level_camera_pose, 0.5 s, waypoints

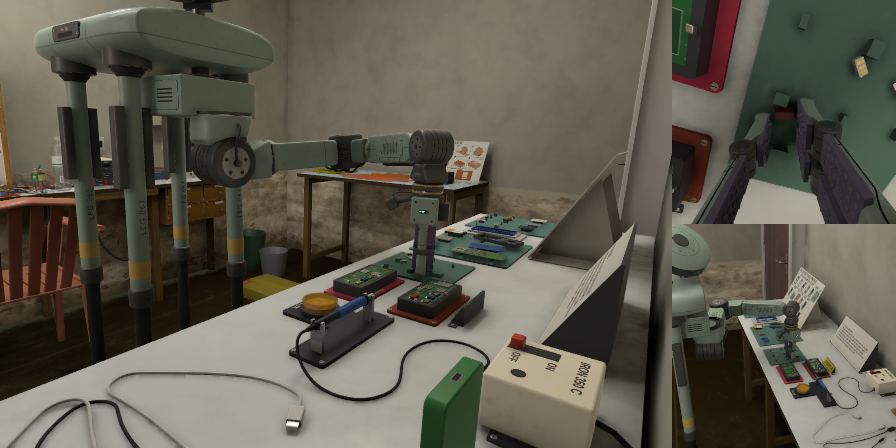R 191 268 885, 0 100 1, 31 -1 95, 22. Base. Camera 289, 1 21 98, 100 -3 0
R548567471500600501531499595022 B500500500

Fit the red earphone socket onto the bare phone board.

R548565471500600501531499595012
